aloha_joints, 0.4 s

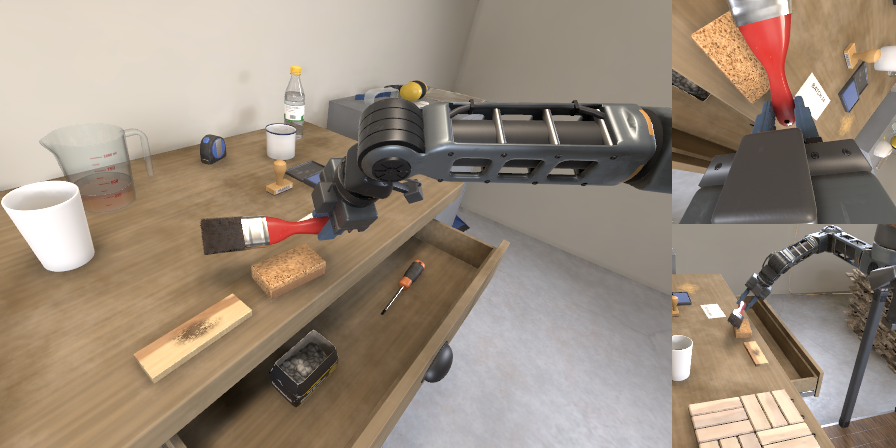R joints 95 90 -98 130 55 -67 -19, 737 -280 251, 51 -20 -84, 73 -41 55, 30. Torso joints 299. Camera 456 81 562, 48 -67 -56, -76 -64 10
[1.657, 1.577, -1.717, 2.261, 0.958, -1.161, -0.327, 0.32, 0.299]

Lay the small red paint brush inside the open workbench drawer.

[1.784, 1.693, -1.742, 2.256, 1.258, -1.042, -0.772, 0.00, 0.300]
